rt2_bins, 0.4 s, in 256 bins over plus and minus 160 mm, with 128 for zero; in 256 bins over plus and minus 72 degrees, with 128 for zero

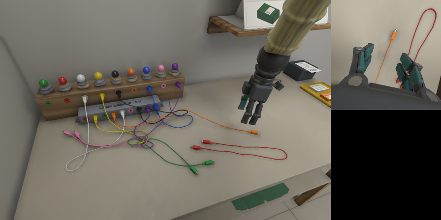R 469 -665 891, 0 1 -100, -51 86 0, 70. Base. Camera 371 -55 1351, 48 -58 -66, -75 -66 4

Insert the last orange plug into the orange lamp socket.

0 115 115 127 127 128 118 88 128 128 128
